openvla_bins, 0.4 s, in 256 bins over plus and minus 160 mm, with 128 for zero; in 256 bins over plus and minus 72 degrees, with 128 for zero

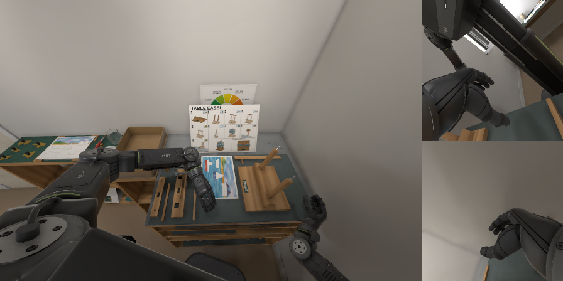R 414 237 582, -1 -85 52, 99 6 11, 36, tips 13 15 105, 18 64 105, 3 63 105, -11 64 102, -23 66 92. L -26 255 580, 29 86 42, -31 -33 89, 70, tips 13 2 104, 18 -80 105, 4 -81 105, -10 -81 102, -23 -82 89. Base. Head 17 46. Camera 723, 0 -69 -72

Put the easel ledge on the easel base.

128 128 128 128 128 128 113 128 128 128 128 128 128 128 128 128 128 128 128 128 128 128 95 107 131 146 137 150 222 128 128 128 128 128 128 128 128 128 128 128 128 128 128 128 128 128 128 128 128
